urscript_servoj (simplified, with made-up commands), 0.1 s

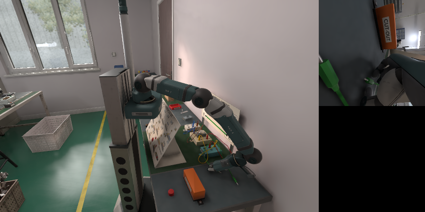R joints 25 91 49 90 130, 464 -169 800, -13 57 -81, -97 -23 0, 17, tips 16 24 106, 17 70 107, 6 44 74. Torso joints 782. Base. Camera 234 -839 1491, -10 91 -40, 100 9 -4
servoj([0.4344, 1.5826, 0.8614, 1.5688, 2.2638])
rq_move(209)
set_thumb([0.016, 0.024, 0.106])
set_index([0.017, 0.070, 0.107])
set_middle([0.006, 0.044, 0.074])
set_torso([0.782])
set_base([0.000, 0.000, 0.0000])

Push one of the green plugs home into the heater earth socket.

servoj([0.4353, 1.5890, 0.8494, 1.5733, 2.2623])
rq_move(219)
set_thumb([0.017, 0.029, 0.106])
set_index([0.017, 0.066, 0.107])
set_base([0.000, 0.000, -0.0001])
